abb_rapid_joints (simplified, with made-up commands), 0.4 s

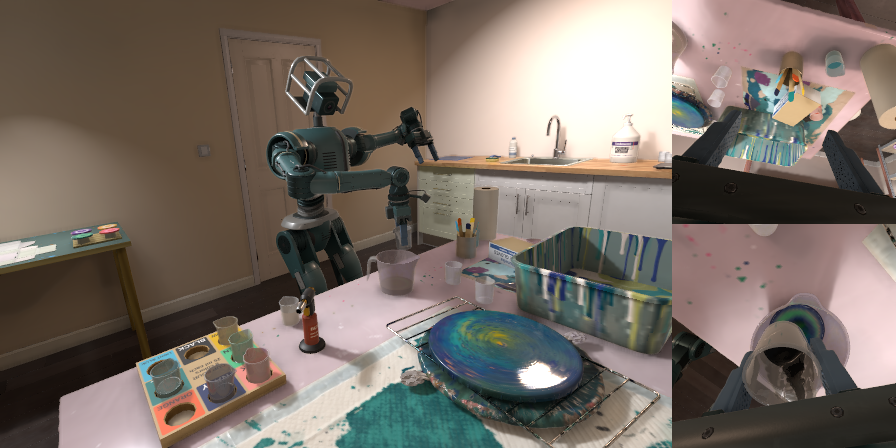R joints 76 38 -82 93 -101 85 14, 497 -158 173, 3 6 -100, 65 -76 -2, 55. L joints 108 73 -82 132 89 -83 46, 408 246 389, 49 -13 -86, 26 97 0, 87. Torso joints 424. Base. Camera 1028 -1139 539, -61 74 -26, 78 62 -7
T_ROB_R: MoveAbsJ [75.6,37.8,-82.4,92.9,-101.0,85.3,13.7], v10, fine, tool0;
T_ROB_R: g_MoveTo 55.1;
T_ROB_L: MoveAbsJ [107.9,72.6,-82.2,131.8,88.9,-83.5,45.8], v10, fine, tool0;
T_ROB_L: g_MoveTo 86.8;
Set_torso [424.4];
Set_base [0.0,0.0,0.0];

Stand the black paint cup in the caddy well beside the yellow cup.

T_ROB_R: MoveAbsJ [76.7,35.6,-83.7,91.1,-101.0,88.7,14.2], v30, fine, tool0;
T_ROB_R: g_MoveTo 48.3;
Set_base [0.0,0.1,0.0];
